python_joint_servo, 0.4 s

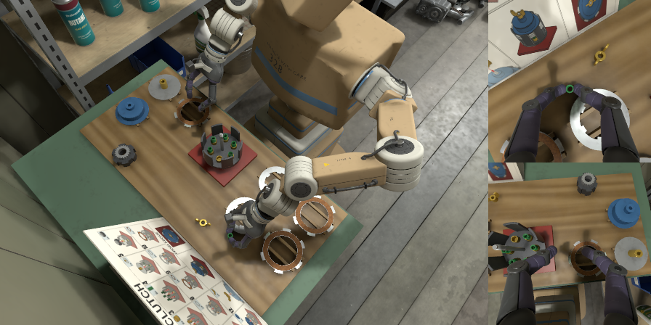R joints 154 8 -104 117 -72 19 -67, 405 -110 159, 51 -5 -86, -10 -100 0, 39, tips 0 -28 146, 0 28 147. L joints 128 31 -123 87 -48 12 -147, 583 228 51, 44 -23 -87, -47 -88 -1, 10, tips 0 14 146, 0 -13 147. Torso joints 293. Base. Camera 731 404 970, -32 -30 -90, -72 70 2
right.servo_j([2.684, 0.144, -1.818, 2.041, -1.252, 0.340, -1.170])
right.gripper.move(0.039)
right.move_thumb(0.000, -0.028, 0.146)
right.move_index(0.000, 0.028, 0.147)
left.servo_j([2.229, 0.543, -2.151, 1.525, -0.831, 0.206, -2.561])
left.gripper.move(0.010)
left.move_thumb(0.000, 0.014, 0.146)
left.move_index(0.000, -0.013, 0.147)
torso.move(0.293)
base.move(0.000, 0.000, 0.000)

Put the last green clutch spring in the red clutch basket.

right.servo_j([2.742, 0.205, -1.949, 2.148, -1.277, 0.379, -0.927])
left.servo_j([2.395, 0.502, -2.127, 1.553, -0.882, 0.371, -2.570])
left.gripper.move(0.000)
left.move_thumb(0.000, 0.006, 0.143)
left.move_index(0.000, -0.001, 0.142)
